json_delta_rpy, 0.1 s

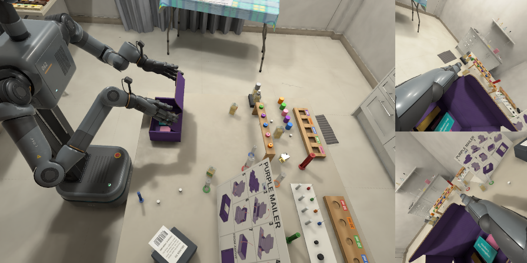R 564 -54 234, 56 78 -29, 66 -63 -40, 28, tips 59 103 74, 33 143 96, 6 152 104, -22 146 95. L 567 72 231, 56 -77 -31, -66 -64 39, 28, tips 58 -103 74, 33 -143 97, 6 -153 101, -22 -148 93. Base. Camera 685 -748 941, 3 60 -80, 100 3 6

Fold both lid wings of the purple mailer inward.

{"right": {"position": {"x": 0.0, "y": 5.0, "z": -0.1}, "rotation": {"roll": -0.2, "pitch": -0.5, "yaw": -0.4}, "grip": 0.28, "middle": {"middle_x": 0.0, "middle_y": 1.0, "middle_z": -1.1}, "ring": {"ring_x": 0.1, "ring_y": -1.0, "ring_z": 0.2}}, "left": {"position": {"x": -1.1, "y": -5.3, "z": -0.2}, "rotation": {"roll": 0.0, "pitch": -0.1, "yaw": 0.6}, "grip": 0.29, "ring": {"ring_x": 0.2, "ring_y": 1.5, "ring_z": 1.7}}}
